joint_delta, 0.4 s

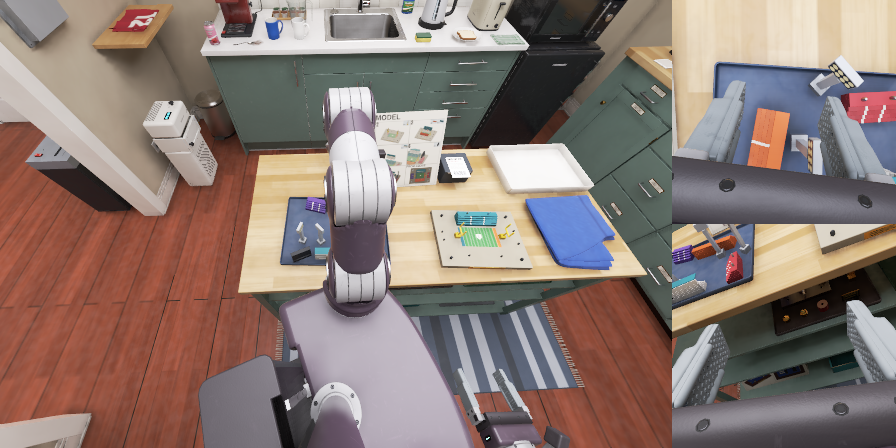R joints 32 52 23 140 -87 -63 154, 252 -89 193, 29 87 -39, 90 -38 -19, 94. L joints 71 27 48 75 -135 -48 -137, 281 493 168, 47 -28 -84, -50 -87 1, 59. Torso joints 830. Base. Head 67 60. Camera -50 46 854, 20 47 -86, 92 -38 0

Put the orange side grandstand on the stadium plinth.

R498500499500501499501500 L576580489445437498462500 B500500500 E499500
